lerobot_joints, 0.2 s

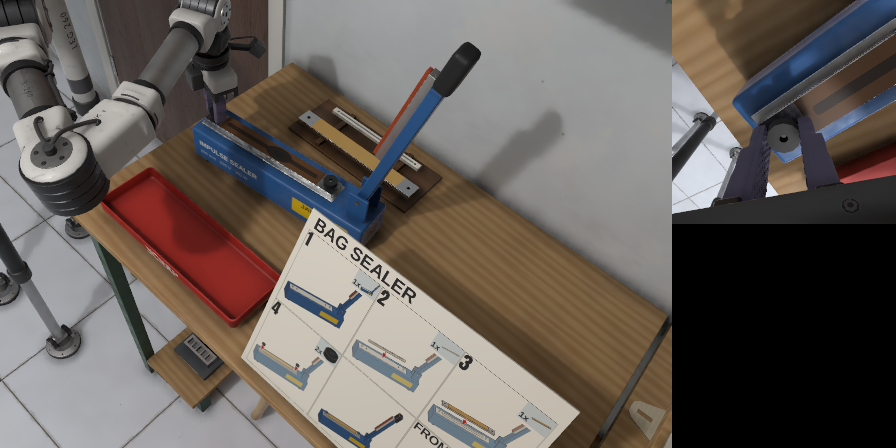R joints 34 90 -82 139 -84 95 -140, 495 183 911, 0 0 -100, 91 -41 0, 25. Torso joints 614. Base. Camera 1092 -437 1725, -26 53 -81, 83 55 9
{"j1.pos": 34.0, "j2.pos": 89.8, "j3.pos": -82.1, "j4.pos": 139.4, "j5.pos": -84.1, "j6.pos": 95.1, "j7.pos": -140.4, "grip.pos": 22, "t1.pos": 614.3, "forward.pos": 0.0, "left.pos": 0.0, "turn_left.pos": 0.0}

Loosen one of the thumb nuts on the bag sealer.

{"j1.pos": 33.7, "j2.pos": 89.1, "j3.pos": -81.9, "j4.pos": 139.3, "j5.pos": -84.3, "j6.pos": 95.8, "j7.pos": -159.7, "grip.pos": 31, "t1.pos": 614.5, "forward.pos": 0.1, "left.pos": -0.1, "turn_left.pos": 0.0}
